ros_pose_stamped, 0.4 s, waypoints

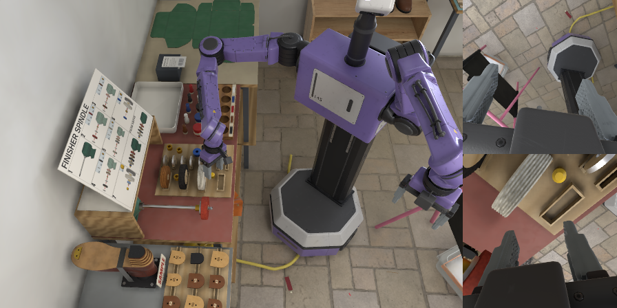R 522 -225 116, 15 6 -99, -99 -3 -15, 55. L 423 413 492, 0 0 -100, 0 -100 0, 94. Camera 1018 396 1347, -40 -42 -82, -69 73 -4
right_pose: {position: {x: 0.5225, y: -0.2254, z: 0.1158}, orientation: {x: -0.716, y: 0.694, z: -0.032, w: 0.073}}
right_gripper: {position: 0.0546}
left_pose: {position: {x: 0.4232, y: 0.4127, z: 0.4924}, orientation: {x: -1.000, y: 0.000, z: 0.000, w: 0.000}}
left_gripper: {position: 0.0940}

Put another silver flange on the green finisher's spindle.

right_pose: {position: {x: 0.4643, y: -0.2625, z: 0.0938}, orientation: {x: -0.855, y: 0.512, z: -0.076, w: -0.010}}
left_pose: {position: {x: 0.4233, y: 0.4129, z: 0.4923}, orientation: {x: -1.000, y: 0.000, z: 0.000, w: 0.000}}
